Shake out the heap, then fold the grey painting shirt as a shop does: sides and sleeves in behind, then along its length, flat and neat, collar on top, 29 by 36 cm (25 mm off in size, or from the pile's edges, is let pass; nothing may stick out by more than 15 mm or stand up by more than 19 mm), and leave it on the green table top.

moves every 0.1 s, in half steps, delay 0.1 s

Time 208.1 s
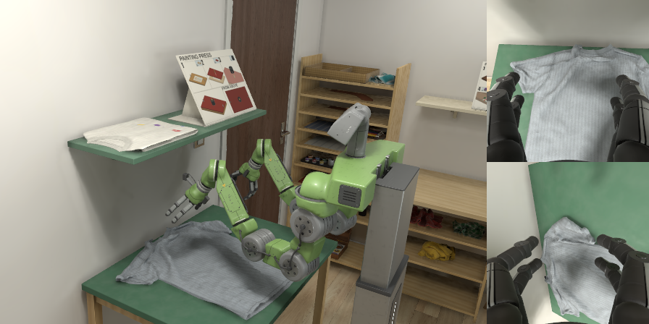C519 R505709757462590522578544455080t518452647i518548647m482548646r482452646e573703704 L449699674448580530550500586126t518574647i518426646m482426646r482574647e522704619

R510494498
L503498497
hold
hold
hold
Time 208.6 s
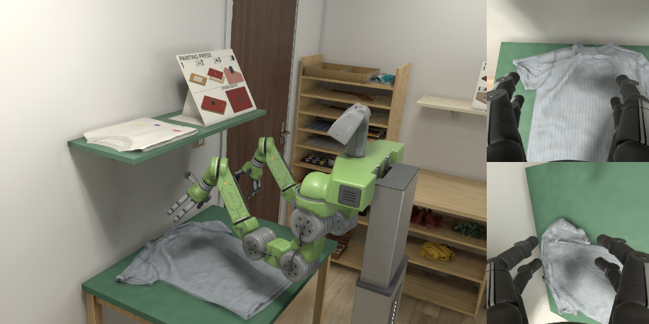C519 R507708757463590521578543455080t518452647i518548647m482548646r482452646e573702704 L450698674449581529550500586126t518574647i518426646m482426646r482574647e522703619

L501498498
R498498499 L500500500
hold
L500500500
hold
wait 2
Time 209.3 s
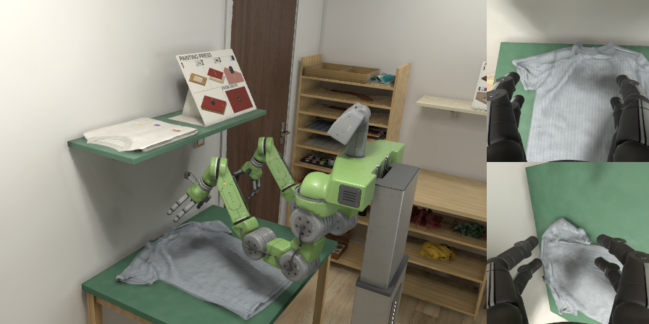C519 R506708757463590521578543455080t518452647i518548647m482548646r482452646e573702704 L450699674449581529550500586126t518574647i518426646m482426646r482574647e522703620

R503488497e499486502 L501488498e495494503
R503472497e499470502 L500472497e495476503
R501458498e497458503 L503456497e496460502
R501454498e497456503 L503454497e499458502
R503462497e499462502 L503464497e500464500
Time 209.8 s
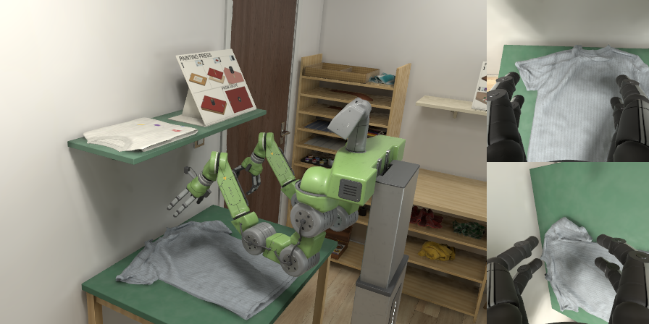C519 R506701757463590521578543455080t518452647i518548647m482548646r482452646e573694704 L450691674449581529550500586126t518574647i518426646m482426646r482574647e522696620

R503478497 L501480498
R501494498
hold
hold
hold
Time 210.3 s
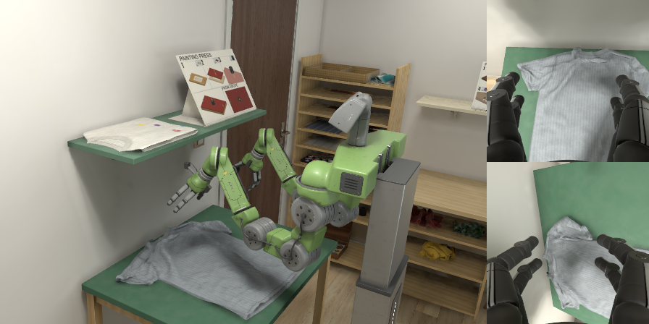C519 R506699757463590521578543455080t518452647i518548647m482548646r482452646e573692704 L450689674449581529550500586126t518574647i518426646m482426646r482574647e522693620

R503498497496512502500t500501500i500499500m500498500r500501500 L505500497497504497500t500499500i500502500m500502500r500499500
R500500497492524504500t500506500i500494500m500493500r500507500 L508502496494510495500t500493500i500507500m500508500r500493500
R498504499491528505500t500511500i500488500m500488500r500512500 L511506496492514494500t500488500i500512500m500513500r500488500
R496508499491528505500t500511500i500488500m500488500r500512500 L515512494491516492500t500489500i500512500m500512500r500489500
R494510501491530505500t500511500i500488500m500488500r500512500 L522518495491514492500t500492500i500511500m500512500r500490500
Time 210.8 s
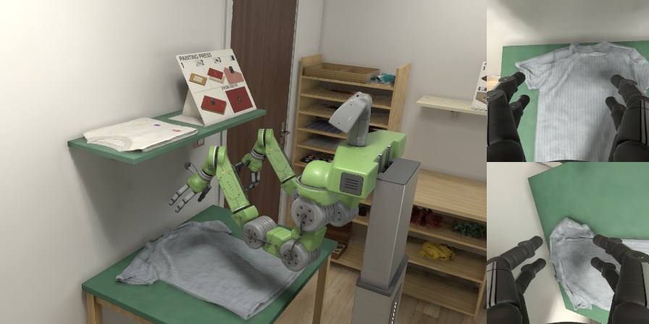C519 R506700757464591522569542440064t518460647i518540647m482540646r482460646e572692704 L452690674454584529557502582113t518565647i518436647m482437647r482565647e521692620

R494514501492530504500t500511500i500488500m500488500r500512500 L527522496492514494500t500494500i500511500m500512500r500489500e513498490
R493516499493530505500t500504499i500493499m500493499r500507499 L532526496491514495500t500495500i500511500m500512500r500489500e520498488
R492518501492530506500t500515496i500478494m500478494r500522494 L536530494490514494500t500494500i500511500m500512500r500490500e522498487
R490520502491530505500t500503500i500497500m500497500r500503500 L541534495491514492500t500493500i500511500m500512500r500489500e523504488
R490522502491528505500t500509498i500487497m500488497r500512497 L542534496492514494500t500492500i500512500m500512500r500489500e526504485
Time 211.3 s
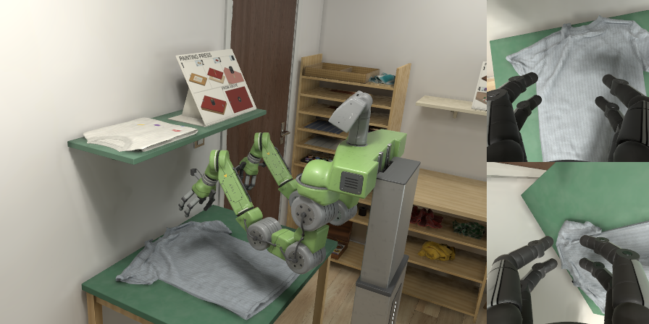C519 R503705758467591524545538419025t518478645i518519644m482519644r482482644e570696704 L461698673464589527568505573083t518553647i518454647m482456647r482547647e527692616

R487524503491528505500t500496502i500507503m500507503r500492503 L545538496491514492500t500491500i500512500m500512500r500489500e528504482
R487524503492530506500m500506502 L548540493491514492500t500491500i500512500m500512500r500489500
R487526503493530505500i500508502 L550542493491514492500t500491500i500512500m500512500r500488500
R487528503493530505500 L552542494492514494500t500491500i500511500m500505500r500488500
R487526503491528505500r500499500 L552544494492514494500t500489500i500506500m500505500r500494500
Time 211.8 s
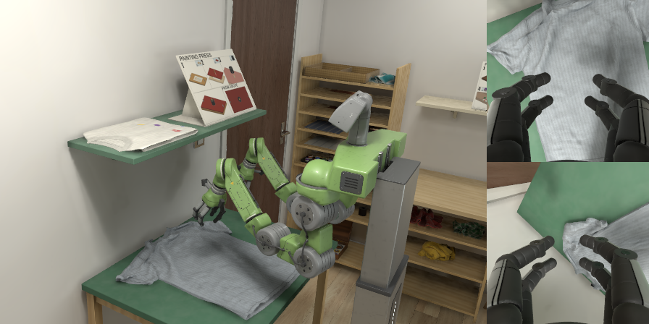C519 R500711759470592525522533408035t518474646i518525647m482525646r482474647e568699704 L472708672472593524576506564054t518540647i518470647m482472647r482532647e533694612

R487528503491528505500 L552544494491514492500t500488500i500504500m500503500r500494500
R486528504492530506500 L552546494490514494500t500494499m500502499r500497499
R486528504492530506500 L554546495490514494500t500491497i500514496m500514496r500484496
R486528504491530505500 L554546495491514492500t500497500i500501500m500501500r500498500
R487528503491528505500 L552544494491514492500t500494499i500507498m500506499r500493498
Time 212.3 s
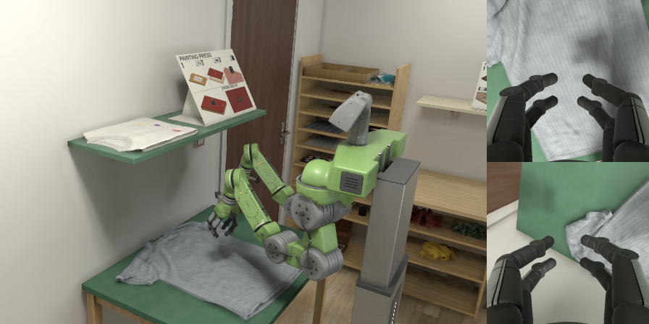C519 R496720761473593525492524403036t518474647i518526647m482525646r482474647e565703705 L488722671481596519585507552027t518525646i518482645m482482645r482518645e542700607

R487526503492528506500 L549542494491514492500t500499501i500494501m500494502r500506501
R487526503493530505500e498506499 L549542494491516492500m500496501e515518492
R487524503492530504500 L546540494491516492500i500495501
R489522501491530505500 L544536495492514494500
R490520502492530506500 L541534495491514492500
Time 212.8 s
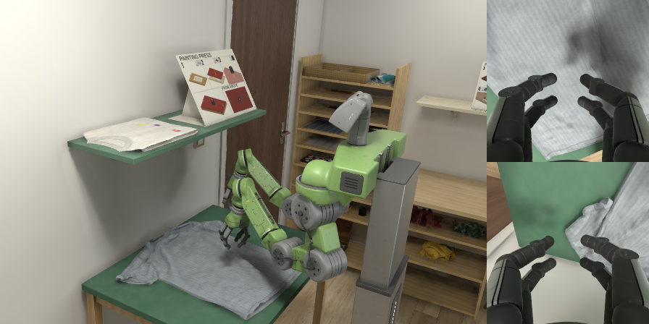C519 R492727762476594525465515407036t518474647i518526647m482525646r482474647e563704705 L500733670489599513592505539031t518524647i518477646m482477646r482524646e547704604

R492518504492528506500 L538532495491514492500
R493516502492528506500 L534528497491514492500
R493514502491530505500 L528524497492514494500
R494512501491530505500 L524520496492514494500
R496508499492528506500 L521516497492514494500
